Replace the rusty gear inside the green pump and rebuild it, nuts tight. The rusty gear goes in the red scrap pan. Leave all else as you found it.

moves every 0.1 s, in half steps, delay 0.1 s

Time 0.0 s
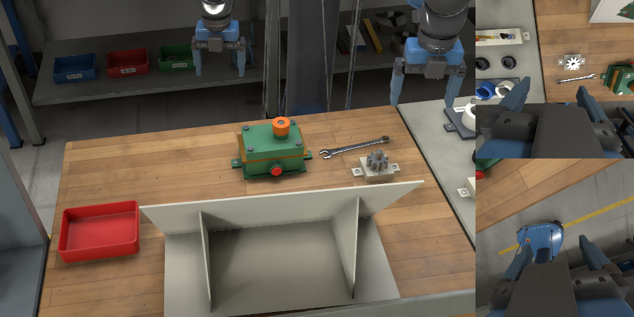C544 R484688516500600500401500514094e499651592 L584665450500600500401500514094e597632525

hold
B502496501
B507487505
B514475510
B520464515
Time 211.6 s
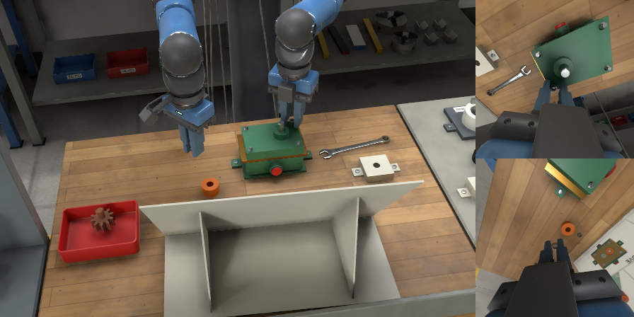C544 R470687446500600500576500435012e460641525 L523691470500600500404500527020e553648542

L500498500500386500500
L500498500500386500500
L500498500500386500500
L500500500500386500500
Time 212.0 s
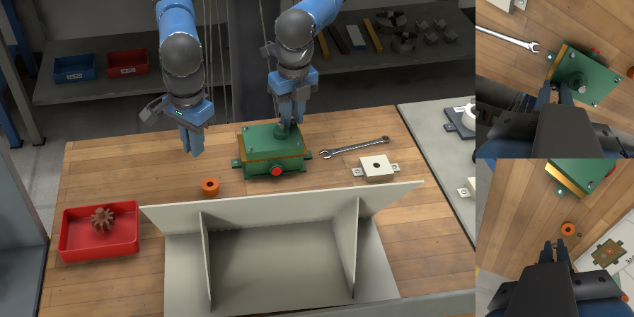C544 R470687446500600500576500435012e460641525 L523690470501600500418500443020e553648542

L500500500500386500500
L500498502500386500500
L500498502500386500500
L500500500498394500480
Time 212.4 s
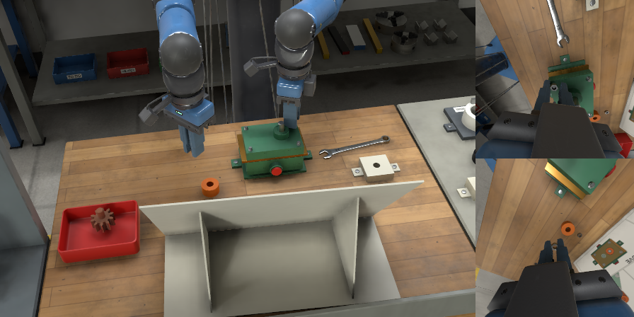C544 R470687446500600500576500435012e460641525 L523690470500600501490501400020e553647542

L500500500500434500500
L500500502500478500500
hold
L500498500500500500500
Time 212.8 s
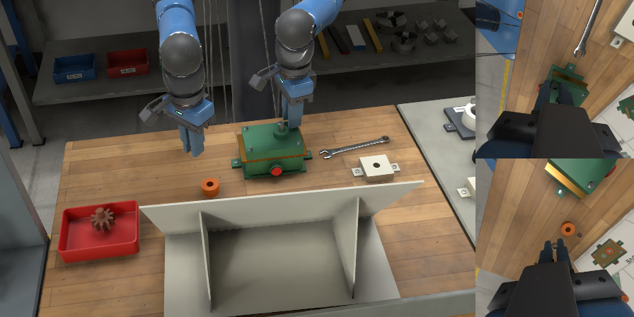C544 R470687446500600500576500435012e460641525 L523690470500600500530500405020e553648542

hold
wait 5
L498496502
hold
hold
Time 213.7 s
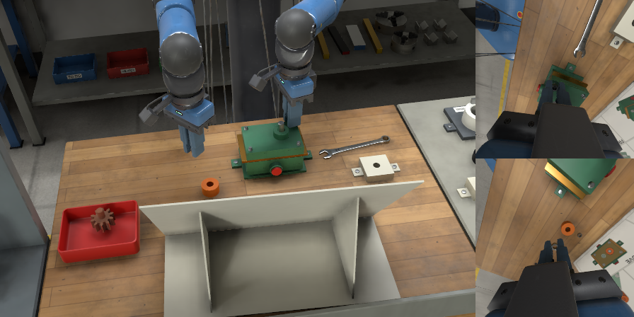C544 R470687446500600500576500435012e460641525 L523690470500600500530500405012e553648542

L498496502500548500500
L498496502500598500500
L498496500500612500500
L498496500500614500500
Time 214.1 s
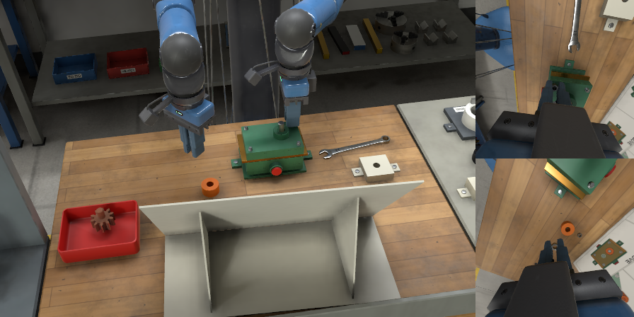C544 R470687446500600500576500435012e460641525 L523691470501600500494500400012e553648542

L498496500500614500500
L498496500500614500500
L498496500500614500500
L498496498500614500500
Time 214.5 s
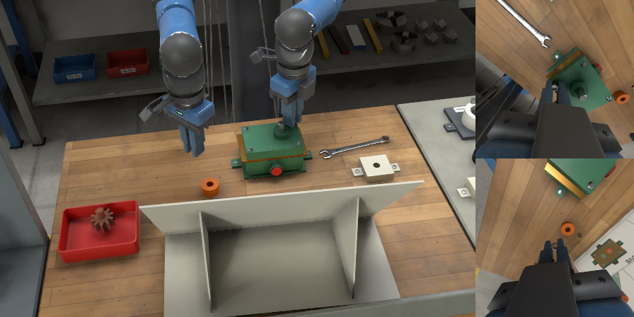C544 R470687446500600500576500435012e460641525 L523691470501600500420500439012e553648543

L498496498500614500500
L498496498500614502500
L498496498500616502500
L496496498500616500500
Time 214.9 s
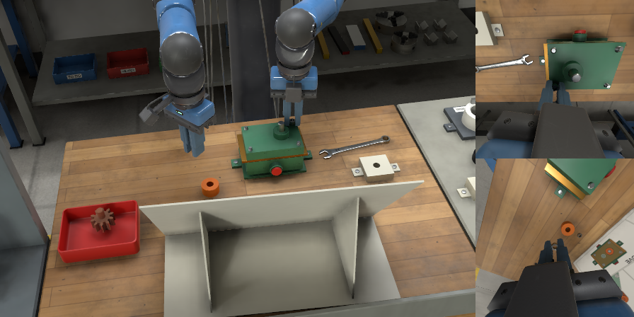C544 R470687446500600500576500435012e460641525 L523691470500600500402500522012e553648543

L496496498500614500500
L496496498500614502500
L496496498498614502500
L496496500498614502500
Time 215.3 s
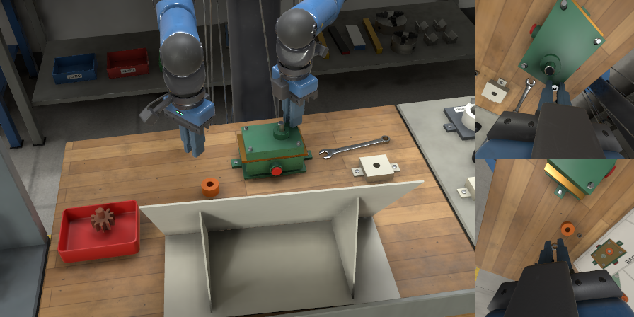C544 R470687446500600500576500435012e460641525 L523691470500600500464500593012e553648542

L494496501500616500500
L494496501500616500500
L494496501500616502500
L494496501500614502500
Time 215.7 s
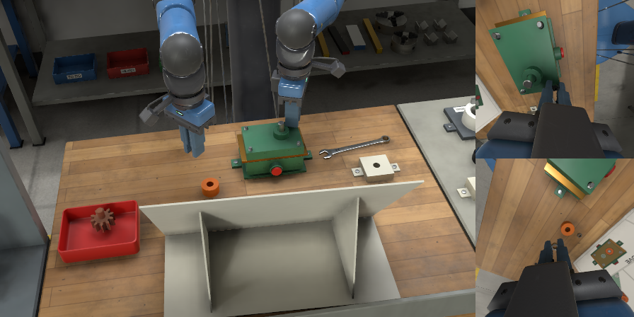C544 R470687446500600500576500435012e460641525 L523691470501600500539500592012e553648542

L494496503500614502500
L496496502500614502500
L496496502500614502500
L496496502500606502510
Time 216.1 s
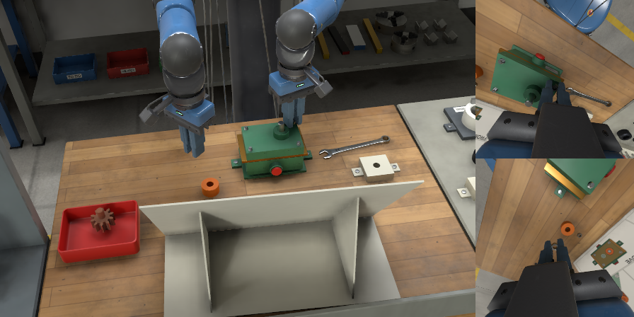C544 R470687446500600500576500435012e460641525 L523691470500600500598500519012e553648542

L496496502500566502508
L496496502500524500500
hold
L500500502500492500500
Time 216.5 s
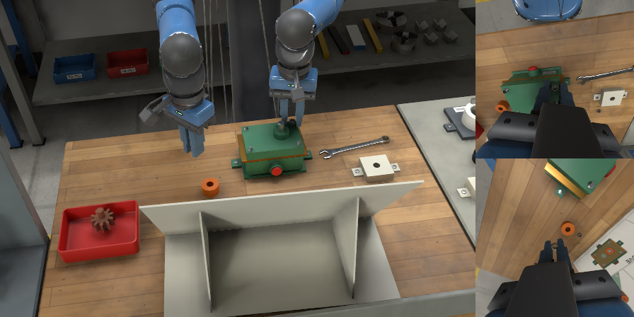C544 R470687446500600500576500434012e460641525 L523690470500600500598500478022e553648542

L500500500500450502500
L500500500500408502500
L502500500500390500500
L502500500502386500500
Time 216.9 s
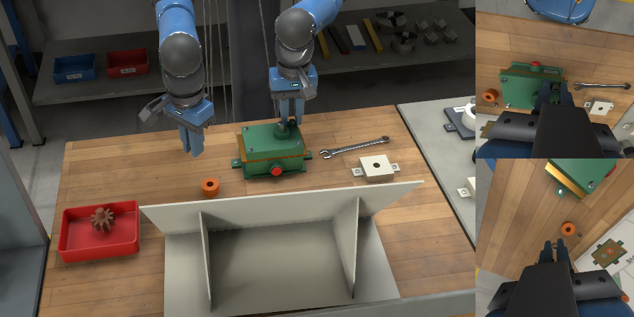C544 R470687446500600500576500435012e460641525 L523690470500600500597500525020e553648542

L500500500500386500500
L498500500500386500500
L498500502500386500500
L500498500500386500500
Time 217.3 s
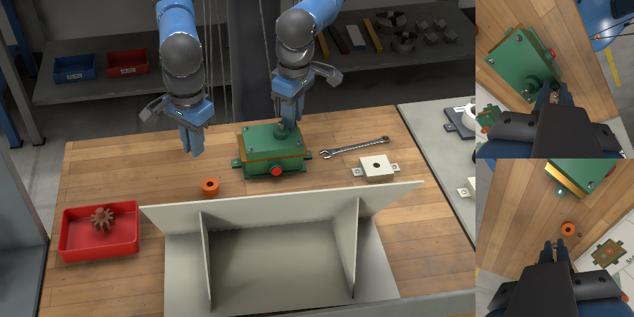C544 R470687446500600500576500435012e460641525 L523690470500600500543500590020e553648542

L500498500500386500500
L500500500500386500500
L500500500500386500500
L500500502500386500500
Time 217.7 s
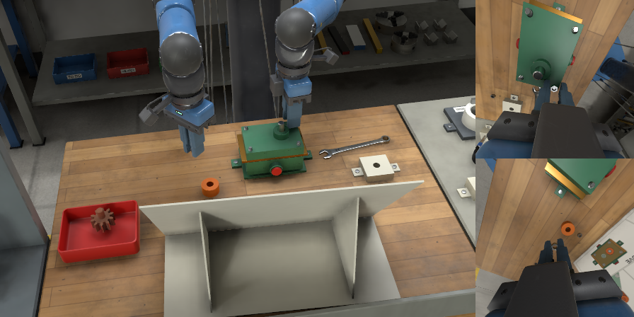C544 R470687446500600500576500435012e460641525 L523690470500600499458500591020e553648542

L500498502500386500500
L500498500500386500500
L500500500500386500500
L502500500500386500500
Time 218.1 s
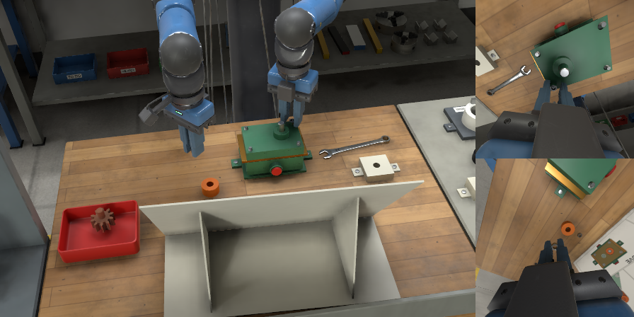C544 R470687446500600500576500435012e460641525 L523690470500600499404501527020e553648542

L502500500500386500500
L500500500500386500500
L500498500500386500500
L500498500498386500500
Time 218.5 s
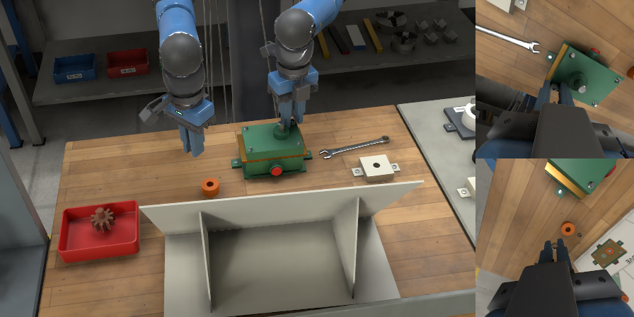C544 R470687446500600500576500435012e460641525 L523690470501600500418501443020e553647542

L500500500498386500500
L500500502500386502500
L500498502500386502500
L500500500500394500480
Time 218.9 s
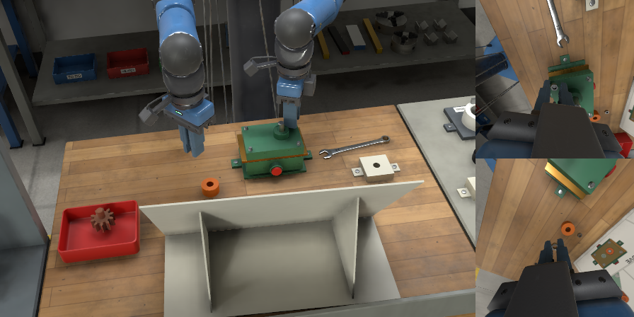C544 R470687446500600500576500435012e460641525 L523690470500600500490500400020e553648542

L500500500500434500500
L498498500500478500500
hold
L500500500500500500500
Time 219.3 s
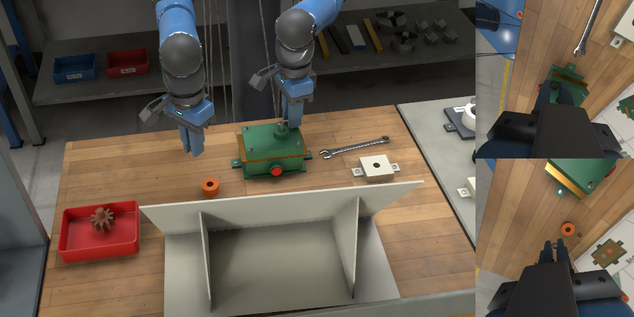C544 R470687446500600500576500435012e460641525 L523690470500600500530500405018e553648542

hold
hold
hold
L500500502500548500500
L500500502500596500500
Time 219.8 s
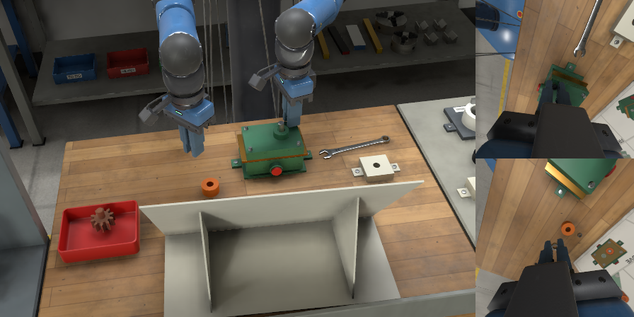C544 R470687446500600500576500435012e460641525 L523690470500600500530500405012e553647542

L500500502500612500500
L500500500500614500500
L500500500500614500500
L500500498500614500500
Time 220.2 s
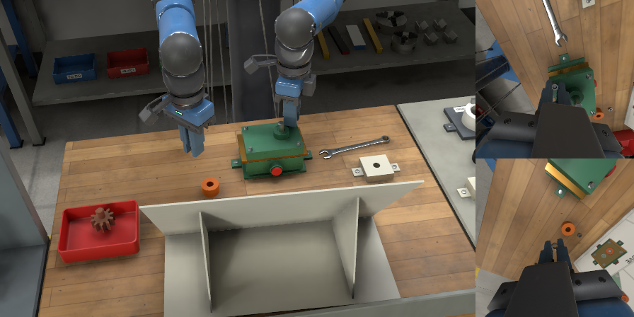C544 R470687446500600500576500435012e460641525 L523690470500600500453500412012e553648542

L500500498500614500500
L500500498500614500500
L500500496500614500500
L498500496498614500500
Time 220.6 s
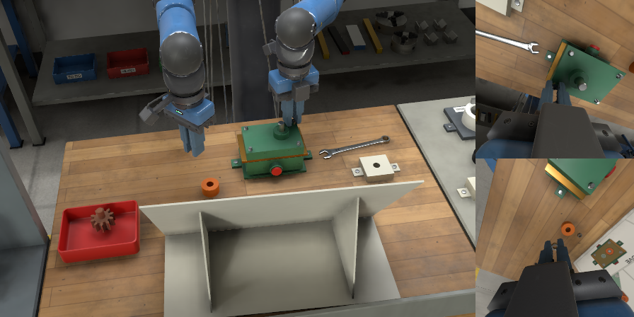C544 R470686446500600500576500435012e460641525 L523690470500600500401500489012e553648542

L498500496498614500500
L496500497500614500500
L496500497500614500500
L494500497498616502500
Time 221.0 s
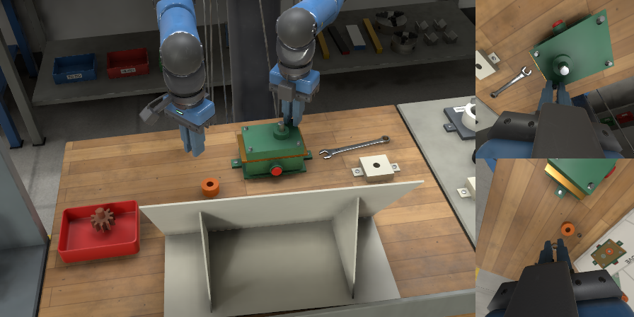C544 R470686446500600500576500435012e460641525 L524690470501600500428500569012e553648542

L494500499498616502500
L494500499500614502500
L494500499500614502500
L492500501500614502500
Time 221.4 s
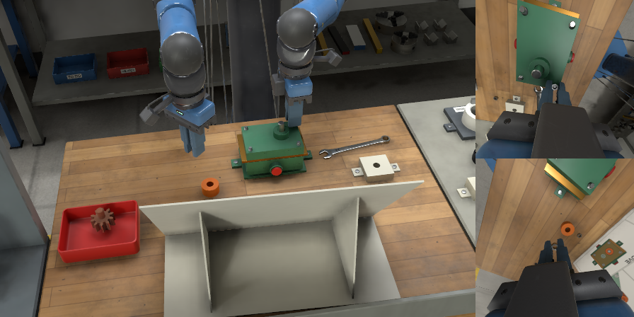C544 R470687446500600500576500435012e460641525 L524690470500600500507500600012e553648542

L492500501500614502500
L492500503500616502500
L492500503500614502500
L494500503500614502500
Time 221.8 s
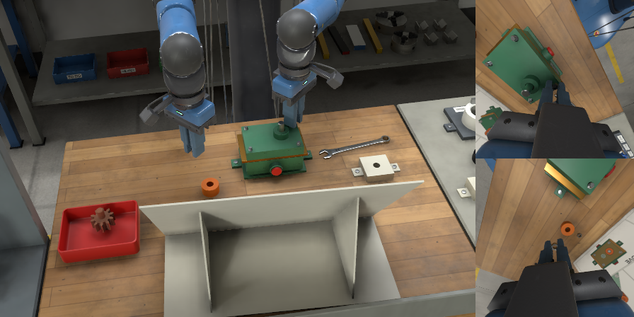C544 R470687446500600500576500435012e460641525 L524690469500600500574500567012e553648542

L495500505500614502500
L495500505500608502510
L497500504500566502508
L497500504502522500500
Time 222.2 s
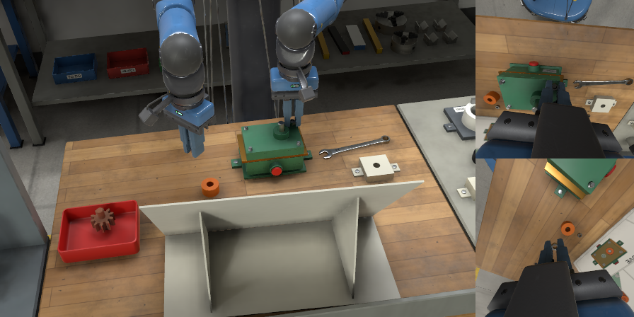C544 R470687446500600500576500435012e460641525 L523691469500600500599500489012e553648542

L497500504502504500500
hold
hold
L500500500500490502500
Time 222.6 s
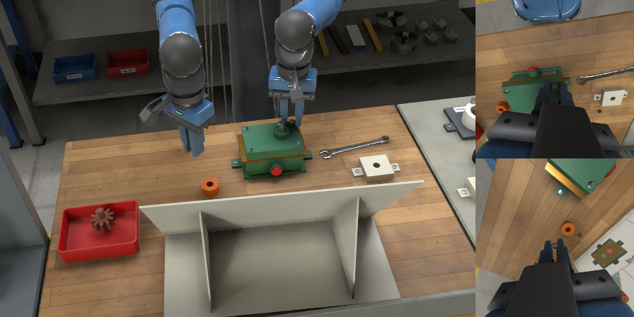C544 R470687446500600500576500435012e460641525 L523691470500600501598500478020e553648542

L500500500500450500500
L500500500500408500500
L500500500500390500500
L500500500500386500500
